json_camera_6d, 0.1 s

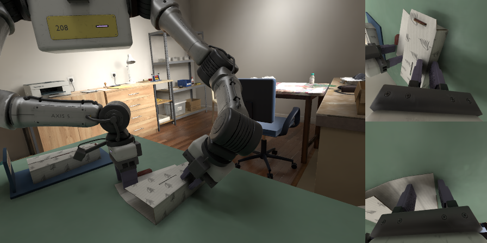R -150 154 589, 11 97 23, -50 -15 85, 50. L 23 134 518, -45 66 61, 64 71 -29, 19. Base. Camera 316, -8 -96 -27
{"right": {"position": [-0.150, 0.154, 0.589], "rotation": [-0.860, 0.207, -0.466, -0.499, -0.153, 0.853], "gripper": 0.050}, "left": {"position": [0.023, 0.134, 0.518], "rotation": [0.620, -0.258, 0.741, 0.644, 0.707, -0.292], "gripper": 0.019}, "base": [0.000, 0.000, 0.000]}

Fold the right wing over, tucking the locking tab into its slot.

{"right": {"position": [-0.151, 0.159, 0.592], "rotation": [-0.860, 0.207, -0.467, -0.500, -0.154, 0.852], "gripper": 0.050}, "left": {"position": [0.021, 0.138, 0.523], "rotation": [0.621, -0.259, 0.740, 0.647, 0.702, -0.297], "gripper": 0.018}, "base": [0.000, 0.000, 0.000]}
